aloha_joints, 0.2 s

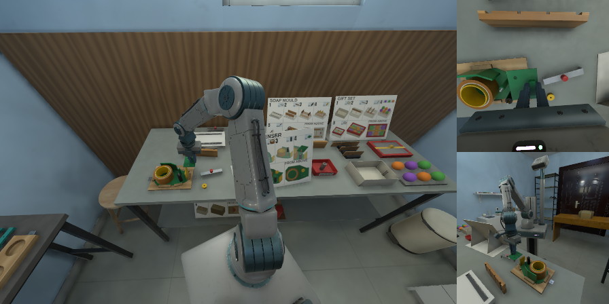R joints 20 39 36 103 -30 48 -126, 565 61 113, 0 0 -100, -39 -92 0, 12. Torso joints 519. Base. Head -25 46. Camera -3 116 732, 63 -29 -72, -42 -91 0
[0.343, 0.674, 0.628, 1.806, -0.524, 0.832, -2.199, 0.11, 0.519, 0.000, 0.000, 0.000, -0.437, 0.801]

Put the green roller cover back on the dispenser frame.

[0.258, 0.666, 0.630, 1.824, -0.522, 0.822, -2.107, 0.00, 0.519, 0.000, 0.000, 0.000, -0.440, 0.802]
